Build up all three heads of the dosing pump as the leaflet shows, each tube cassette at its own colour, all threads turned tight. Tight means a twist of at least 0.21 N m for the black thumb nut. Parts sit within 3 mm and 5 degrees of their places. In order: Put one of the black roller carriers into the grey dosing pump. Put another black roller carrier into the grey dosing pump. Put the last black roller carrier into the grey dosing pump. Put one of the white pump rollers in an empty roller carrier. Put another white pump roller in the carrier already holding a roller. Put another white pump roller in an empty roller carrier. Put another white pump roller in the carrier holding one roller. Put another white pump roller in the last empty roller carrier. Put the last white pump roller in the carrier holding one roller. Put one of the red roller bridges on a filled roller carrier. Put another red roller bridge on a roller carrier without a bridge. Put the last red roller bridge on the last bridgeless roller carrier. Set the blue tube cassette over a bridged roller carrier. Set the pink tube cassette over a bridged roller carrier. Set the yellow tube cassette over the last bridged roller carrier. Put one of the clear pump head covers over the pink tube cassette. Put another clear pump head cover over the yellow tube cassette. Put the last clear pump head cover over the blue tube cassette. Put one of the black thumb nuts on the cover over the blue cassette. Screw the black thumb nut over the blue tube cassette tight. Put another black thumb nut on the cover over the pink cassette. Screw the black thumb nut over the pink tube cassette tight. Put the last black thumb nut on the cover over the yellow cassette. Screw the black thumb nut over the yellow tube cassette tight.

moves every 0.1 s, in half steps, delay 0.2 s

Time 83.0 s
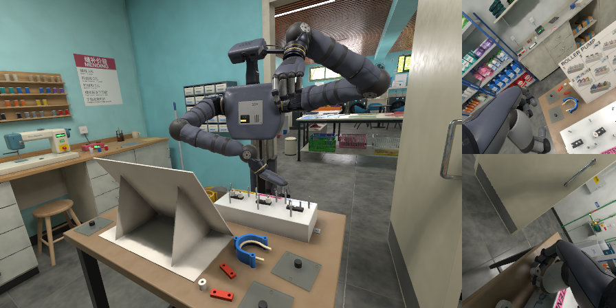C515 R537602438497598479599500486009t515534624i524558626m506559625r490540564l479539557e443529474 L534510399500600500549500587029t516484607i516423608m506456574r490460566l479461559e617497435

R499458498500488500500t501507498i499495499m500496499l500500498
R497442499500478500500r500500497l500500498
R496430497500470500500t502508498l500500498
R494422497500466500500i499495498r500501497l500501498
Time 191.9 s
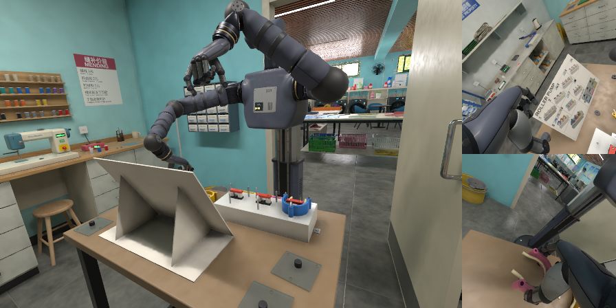C515 R441585482500600500583500556076t515502625i523594626m506593625r490541557l479541552e423508536 L483496404500600500588500548041t515492617i515415619m506457574r490460566l479461559e565497399

R600472462499534498500
R598472458499534498500
R598470454499534498500r500502499e504494475
R596470450499532498500e507492467
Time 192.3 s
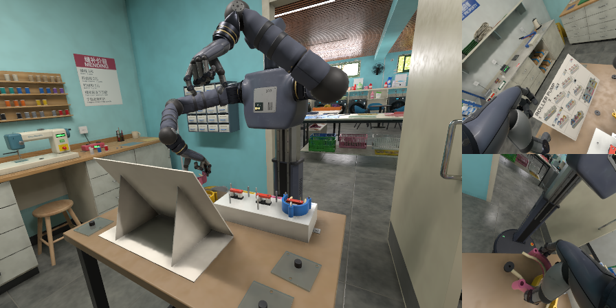C515 R462579473500600500594500534076t515502625i523594626m506593625r490542556l478541551e424507534 L483496404500600500588500548041t515492617i515415619m506457574r490460566l479461559e565497399

R593470445499532498500e510494460
R590470440499534498500e514494454
R585470435498534501500e517490447
R583470432498532501500e521490443
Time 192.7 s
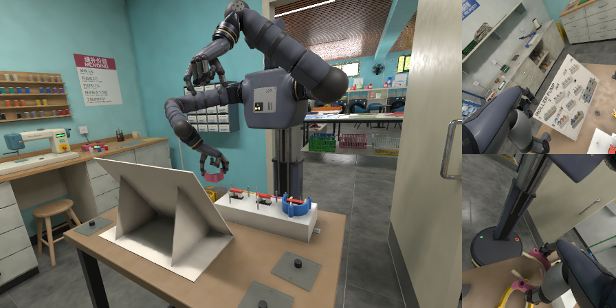C515 R482573461500600501600500510076t515502625i523594626m506593625r490543556l478541551e426505525 L483496404500600500588500548041t515492617i515415619m506457574r490460566l479461559e565497399

R579470427497532499500e526484438
R576470422499534498500
R572472420499534498500
R571472418497532499500
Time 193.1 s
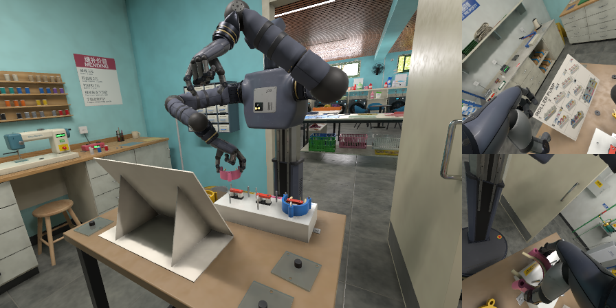C515 R498567446500600501599500486076t515502625i523594626m506593625r490543556l478541551e431502512 L483496404500600500588500548041t515492617i515415619m506457574r490460566l479461559e565497399

R571476418498532501500e547474431
R571482418498532501500e553468430
R566492421498532501500
R557506433498528501500
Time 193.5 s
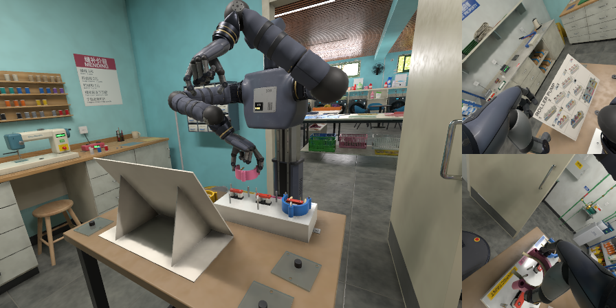C515 R514562428500600501593500463076t515502625i523594626m506593625r490543556l478541551e441497497 L483496404500600500588500548041t515492617i515415619m506457574r490460566l479461559e565497399

R541516450497522499500
R523526471497516499500
R508524486498510501500
R500512496
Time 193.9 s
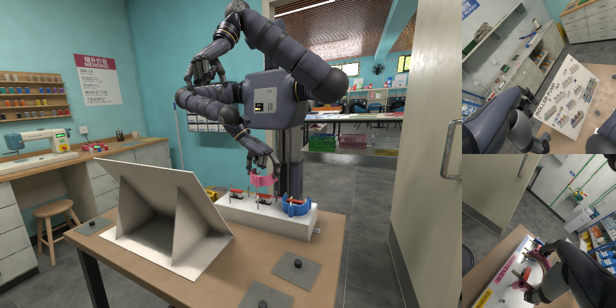C515 R522566419500600501586500449076t515502625i523594626m506593625r490543556l478541551e450498488 L483496404500600500588500548041t515492617i515415619m506457574r490460566l479461559e564497399

hold
hold
hold
R498508501
R498516501
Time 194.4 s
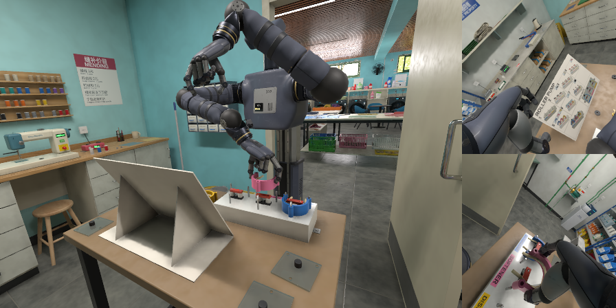C515 R521567419500600500586500449076t515502625i523594626m506593625r490543556l478541551e451498488 L483496404500600500588500548041t515492617i515415619m506457574r490460566l479461559e564497399

R498516501
R500512500
R500510500e502500499
R500508500e502498499
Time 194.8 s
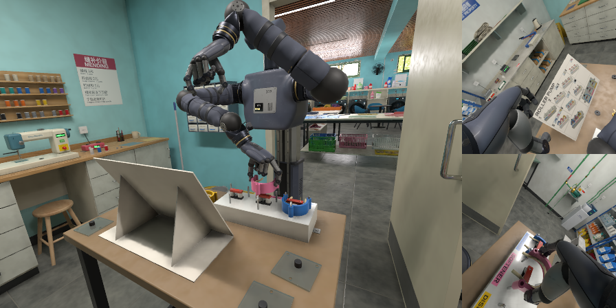C515 R521570419500600500586500449076t515502625i523594626m506593625r490543556l478541551e451500488 L483496404500600500588500548041t515492617i515415619m506457574r490460566l479461559e564497399

R500508500
R500510500
R500506500
hold
